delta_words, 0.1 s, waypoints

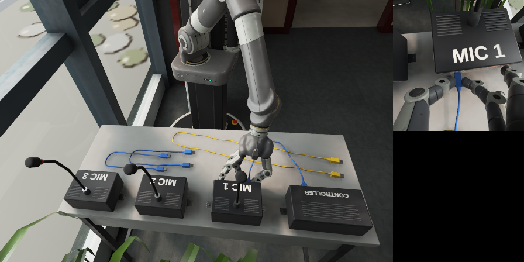R 125 780 456, -16 88 -45, -95 -2 31, 10, tips 0 -18 175, 30 95 176, 0 16 177, -30 95 177. Base. Camera 831, -6 74 67, 100 8 0

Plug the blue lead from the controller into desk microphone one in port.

R left 2 ccw 1 close 4t500500500i500499500r500500500 B499500500
